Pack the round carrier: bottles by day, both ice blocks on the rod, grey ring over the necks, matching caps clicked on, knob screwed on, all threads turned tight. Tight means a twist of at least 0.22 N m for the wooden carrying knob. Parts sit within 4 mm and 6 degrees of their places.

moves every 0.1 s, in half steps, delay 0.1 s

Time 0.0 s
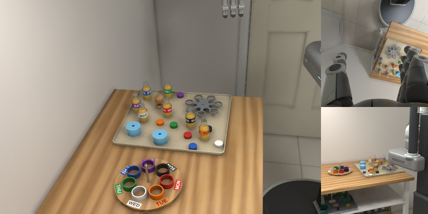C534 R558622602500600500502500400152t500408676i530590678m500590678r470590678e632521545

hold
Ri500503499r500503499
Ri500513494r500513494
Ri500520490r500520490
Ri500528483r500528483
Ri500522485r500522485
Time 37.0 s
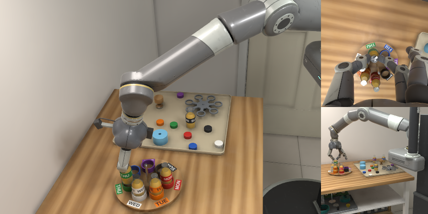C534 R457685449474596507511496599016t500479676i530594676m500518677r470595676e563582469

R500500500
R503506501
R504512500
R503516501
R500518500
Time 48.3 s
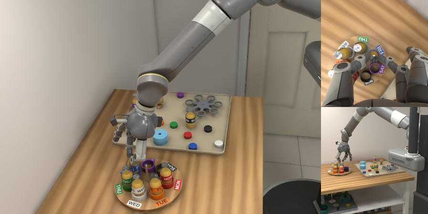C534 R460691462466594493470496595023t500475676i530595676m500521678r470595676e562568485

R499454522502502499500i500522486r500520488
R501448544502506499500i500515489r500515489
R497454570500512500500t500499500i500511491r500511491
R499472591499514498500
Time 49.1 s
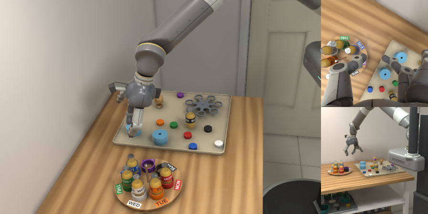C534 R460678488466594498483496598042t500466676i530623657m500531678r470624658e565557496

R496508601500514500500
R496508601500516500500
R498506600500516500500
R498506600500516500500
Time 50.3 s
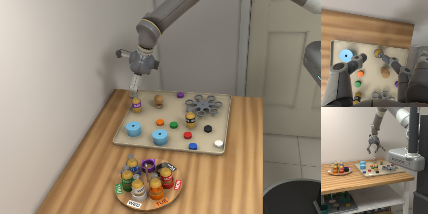C534 R458683554467594510517496598042t500466676i530624657m500531678r470624657e559562523

R501512511
hold
hold
hold
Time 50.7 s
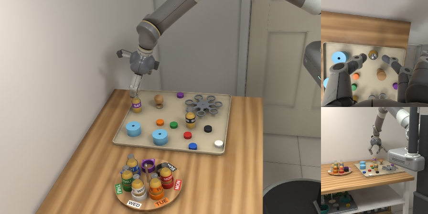C534 R458686558467594510519496598042t500466676i530624657m500531678r470624657e557564525

R500508500t500504500m500496500
R500518500t500505500m500495500
R498526501t500505500m500495500
R498526501t500505500m500495500
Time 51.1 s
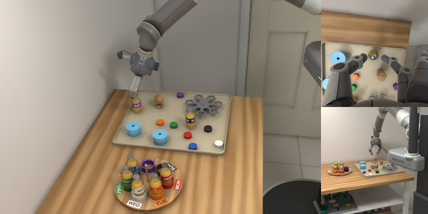C534 R458688558468594510519496598037t500469676i530624657m500529678r470624657e557566525

R500526500t500505500m500495500
R502520499t500505500m500495500
R501512502t500505500m500495500
R501504502t500505500m500495500
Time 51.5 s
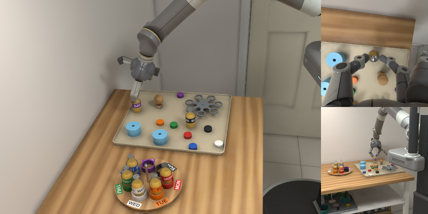C534 R458693558467594510519496598026t500474676i530624657m500523678r470624657e555569525

Rt500505500m500495500
Rt500499500m500499500
Rt500504498i500499501m500492497r500498502
Rt500510496i500495504m500484493r500495505
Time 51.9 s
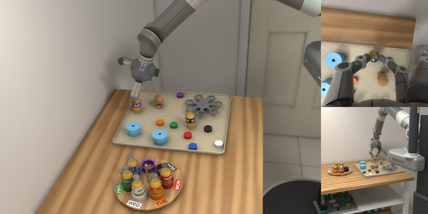C534 R458694558467594510519496598019t500477676i530624657m500520679r470624657e555569525

Rt500515494i500491507m500478490r500493506
Ri500492507m500480492r500492506
Ri500492506m500480492r500492506
Ri500492506r500492506
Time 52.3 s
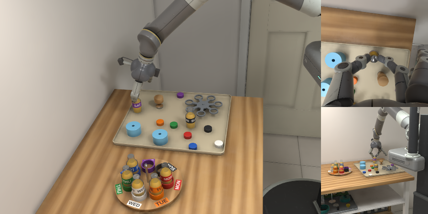C534 R458694558467594510519496598016t500478675i530617664m500518677r470617663e555569525

R500496500i500492505r500492505
R502484499i500492505r500492505
R501470493501498502500i500493504r500492505
R504452471501496502500i500493504r500492505
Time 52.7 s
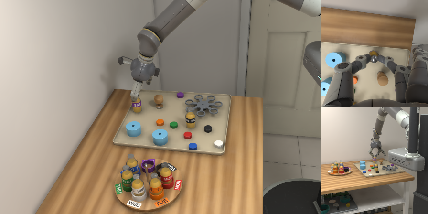C534 R458693558467594510519496598016t500478675i530607670m500518677r470608670e555568525

R509444445500492500500i500494503r500492505
R515454418501490497500i500495503r500495503
R517470404501488497500i500496502e523466460
R516482398500486500500e522472461
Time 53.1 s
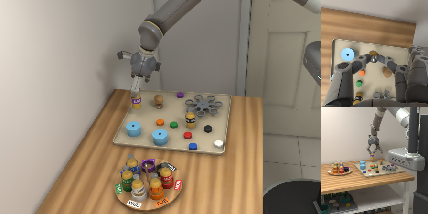C534 R460682547466594509514496599016t500478675i530600674m500518677r470599675e560560519

R517488399500484500500e520478458
R519494394499484498500i500498500e515484456
R516498393499486498500e515488456
R517502395500486500500i500498501
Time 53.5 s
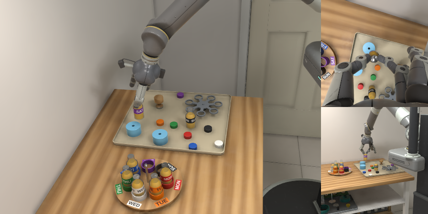C534 R464679524466594505503495600016t500478675i530597676m500518677r470599675e565554509

R518502397500486500500
R518500397500486500500
R517500395499484498500
R517500395499484498500
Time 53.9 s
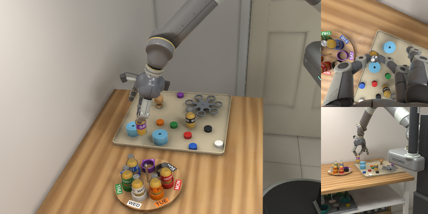C534 R467680500465594502492495600016t500478675i530595676m500518677r470599675e568553499

R518502397500486500500
R516506402498488501500
R515510414498488501500
R510516442500490500500
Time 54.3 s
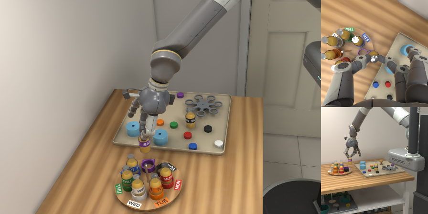C534 R471681477466594498481496598016t500478675i530595677m500518677r470599675e571554489

R507518468
R502512486
R500502496
hold
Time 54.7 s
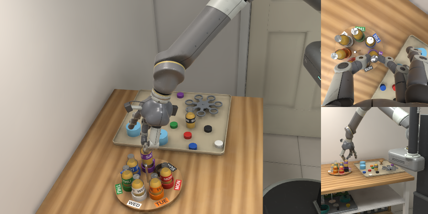C534 R472684468466594496477495597016t500478675i530595677m500518677r470599675e571556485

hold
R501506502
R501514502
R501518502
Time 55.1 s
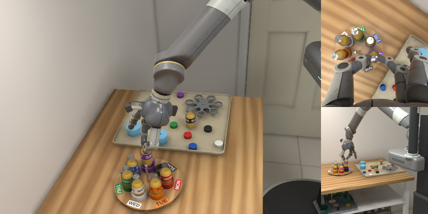C534 R472685468466594496477496597016t500478675i530595677m500518677r470599675e570556485

R500520500
R502522499
R502520499
R500510500
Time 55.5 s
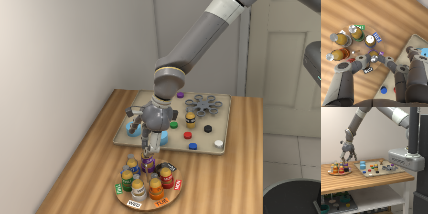C534 R472689468466594496477496597016t500478675i530595677m500518677r470599675e569559484

hold
hold
R501500502
Rt500510496m500485494
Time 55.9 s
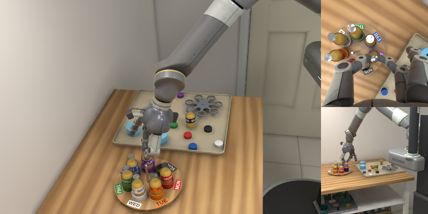C534 R472691468466594496477496597016t500478675i530595677m500518677r470599675e568559484

Rt500503499m500495498
Rt500499500m500501500
Rt500498500m500502500
Rt500497500m500503500
R500498500t500496500m500503500
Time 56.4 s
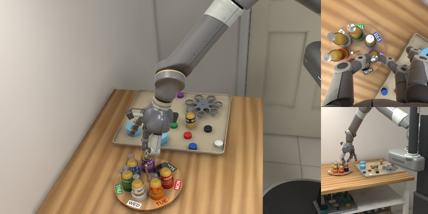C534 R472691468466594496477496597021t500476675i530595677m500520678r470599675e568559484

R500494500t500489500i500514492m500511500r500513492
R500484500t500491500i500522487r500519488
R502474504500502500500i500523486r500519487
R512458516500504500500i500516489r500512491
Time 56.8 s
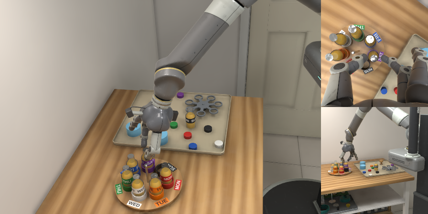C534 R472688468466594496477496597039t500468675i530611668m500530678r470613667e569559484

R524446533501508497500i500509492r500508493
R539454555502514495500i500505495r500506495
R547472573501518493500i500503497r500504496
R553488579500518491500i500503497e522464532
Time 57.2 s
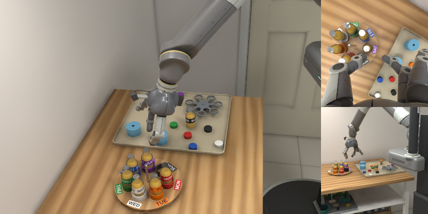C534 R479679477467595499485495599042t500466675i530619662m500531678r470623658e575550487

R554496583500520491500i500503497r500501499e519470531
R556504582500520491500i500503497e516476525
R555508580500520491500i500503497e514480525
R553508581501520493500i500503497e511482524
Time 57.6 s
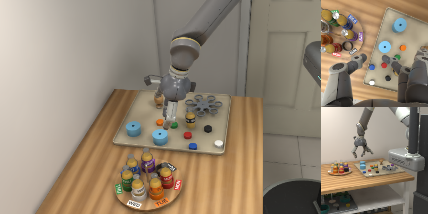C534 R491678495473596503499496600042t500466675i530618663m500531678r470625657e580543493

R552510584501518493500i500503497
R553510581500518491500
R553512579500520491500i500505496
R549516572500518491500i500506495
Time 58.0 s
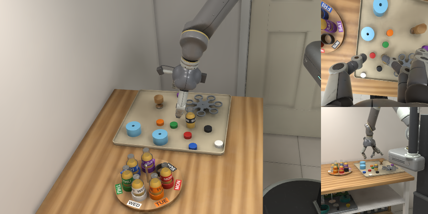C534 R503680513479598507514496599042t500466675i530616665m500531678r470625657e582539499

R543520564499514494500i500505496
R529520544500510496500i500505496
R515518524501506497500i500505496
R507512510i500505496
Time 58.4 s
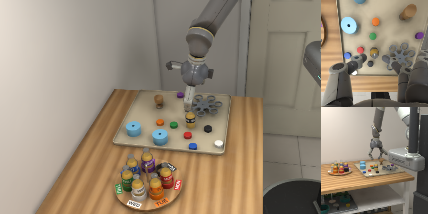C534 R512685526484598508523496597042t500466675i530621661m500531678r470625657e582538505

hold
R500500500
Ri500502498
R499502498t500503500i500502498m500497500
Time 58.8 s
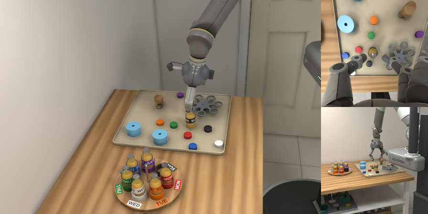C534 R512686526484598508524496597042t500466675i530623659m500531678r470625657e581539505

R500510500t500504500m500496500
R502518499m500496500
R501524497t500504500i500502498m500496500
R500526500500502500500t500504500m500496500
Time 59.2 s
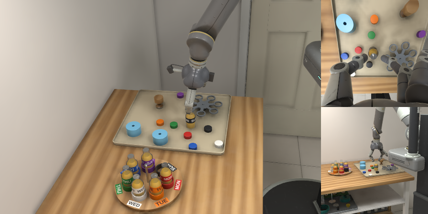C534 R512689526484598509524495597035t500469675i530622659m500528678r470625657e579540505

R500524500m500496500
R500520500t500504500m500496500
R502512499t500504500m500496500
Rt500504501m500496501
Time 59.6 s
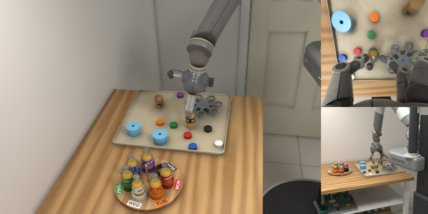C534 R512694526484598509525495597026t500474675i530622660m500523678r470625657e576543505

R500500500t500504501m500496501
Rt500504500m500495500
Rt500502500m500494500
Rt500503499m500495498
Rt500508497i500499500m500487495r500494505
Rt500514495i500496503m500480491r500493506
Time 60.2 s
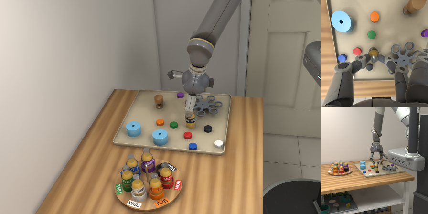C534 R512694526484598509525495597019t500477676i530622660m500519679r470625657e576543505

Rt500515494i500493506m500478490r500493506
Rt500515494i500494504r500492506
R500496500i500495503r500492506
R500484500t500514495i500496503r500492506
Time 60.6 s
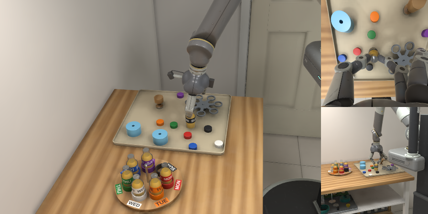C534 R512694526484598509525495597016t500478675i530613667m500518678r470617664e575543505

R497468495i500492505r500492505
R489452472500502500500r500492505
R477444447500506500500i500497502r500493504
R465454421500508500500i500497501r500493504
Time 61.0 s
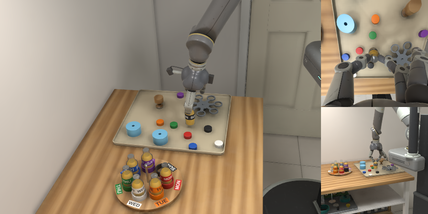C534 R511687523484598509525496597016t500478675i530605672m500518678r470607671e580540503

R459470407500508500500
R456484401501510497500i500498501r500495502e499522441
R456492401502510499500i500496502
R457498399500510500500i500495502r500497501
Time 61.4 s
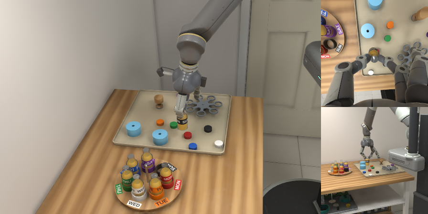C534 R503680504485598510532496595016t500478675i530602673m500518678r470600674e582542490

R457500399498510501500i500496502r500496502
R455502400498510501500i500497501
R456502401500508500500i500497501
R460506406501508502500
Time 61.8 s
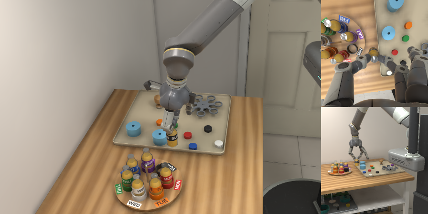C534 R493680482486598511540496592016t500479675i530598675m500518678r470595676e580551477

R463512416499508503500
R475516441498506501500
R486518469
R495510489
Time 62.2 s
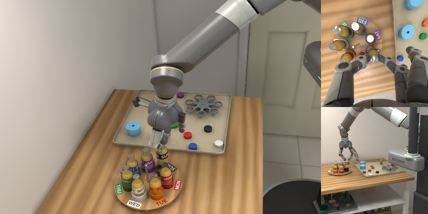C534 R485682464487598512545495589016t500479675i530595676m500518678r470594677e577561468

R498502496
hold
hold
hold
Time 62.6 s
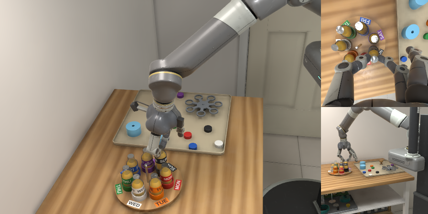C534 R484684462487598511545496589016t500479675i530595676m500518678r470594677e576563467

R501498502
hold
R501498502
R501498502
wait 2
R500506500
R502514499
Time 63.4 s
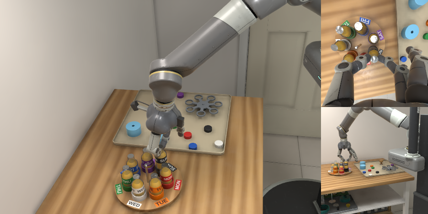C534 R484684462487598511545496589016t500479675i530595676m500518678r470594677e576563467

R502518499
R500520500
R498522501
R501520502
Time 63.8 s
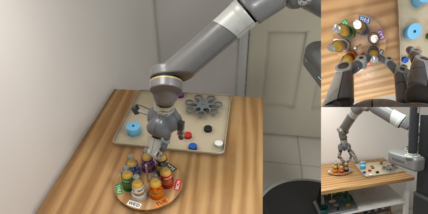C534 R484688462487598511545496589016t500479675i530595676m500518678r470594677e575565466

R501512502
hold
hold
hold
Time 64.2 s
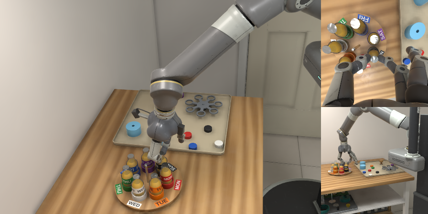C534 R484691462487598511545496589016t500479675i530595676m500518678r470594677e574566466

hold
R501500497
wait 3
R500500500500502500500t500511496m500483493
Rt500504499m500494498
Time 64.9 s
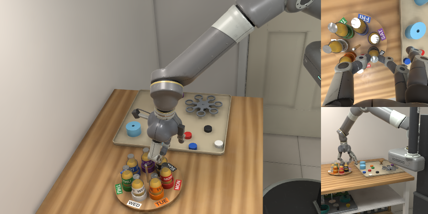C534 R484691462487598511545496589016t500479675i530595676m500518678r470594677e574567466

Rt500499500m500501500
Rt500498500m500502500
R501498502t500497500m500503500
R501496502t500496500m500504500
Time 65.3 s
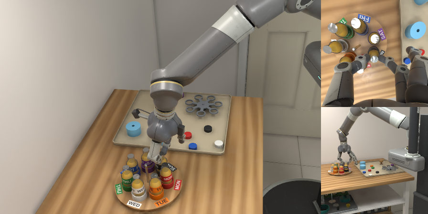C534 R484691462487598512546496589020t500476676i530595676m500520678r470594677e574567466

R500486500t500487500i500514493m500513500r500515492
R499472503t500480500i500520489m500520500r500520488
R492456517500498500500t500475500i500522486m500525500r500521487
R485450538500494500500t500482500i500516489r500516489
